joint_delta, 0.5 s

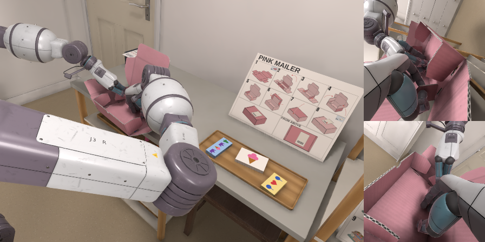R joints 84 38 -69 99 77 -55 -37, 709 -9 24, 17 2 -99, 7 100 3, 31, tips 21 32 153, 30 83 155, 6 84 154. L joints 83 56 -74 109 75 -29 -60, 729 126 48, 62 -10 -78, 8 99 -7, 0, tips 23 -46 133, 28 -64 136, 9 -56 78. Torso joints 417. Base. Camera 135 -665 641, 64 47 -60, 64 -76 9

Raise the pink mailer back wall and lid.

R495497495491493505496499t504503500i500505501m500500500 L472511493519408564521500t503484492i503516489m500501501 T499
